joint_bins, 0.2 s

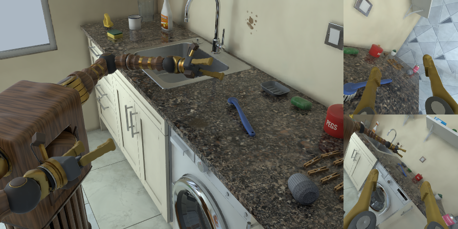R joints 161 74 35 139 16 -20 70, 334 -110 1129, 24 97 -6, 90 -20 39, 100. L joints 117 99 71 106 6 -10 -48, 514 493 1100, 94 -30 14, -30 -59 75, 100. Torso joints 288. Camera 733 -696 1640, -27 81 -53, 95 31 -1

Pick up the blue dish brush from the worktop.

128 128 128 128 128 128 128 255 121 114 139 102 65 92 140 255 128
